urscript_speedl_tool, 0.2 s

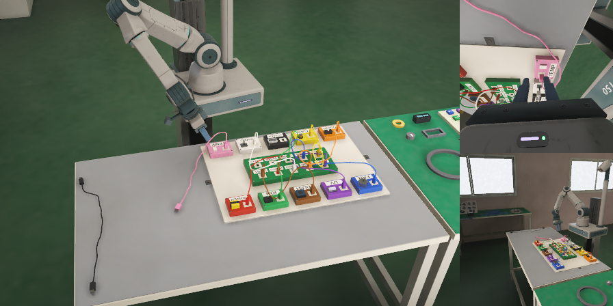R -94 1110 1525, 39 91 15, -38 1 93, 29. Base. Camera 1241, 0 62 79, 100 0 0

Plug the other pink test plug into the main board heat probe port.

speedl(in_tool([0.054, -0.067, -0.084, -0.14, 0.58, -0.38]), a=5)
rq_move(187)
set_base([0.000, 0.000, 0.00])
